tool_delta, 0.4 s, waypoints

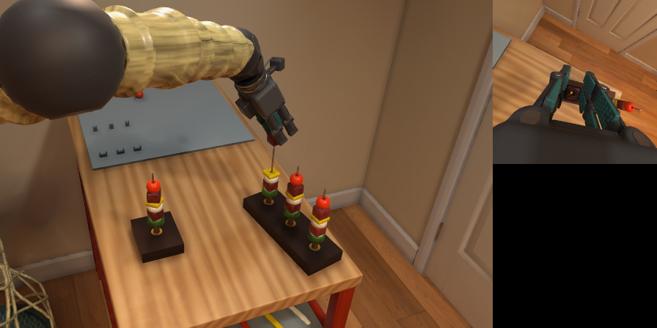R 101 575 924, 43 85 28, 55 0 -83, 26. Base. Camera 803, 3 59 81, 100 -5 0

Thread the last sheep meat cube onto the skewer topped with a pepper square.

R490500518500500500497
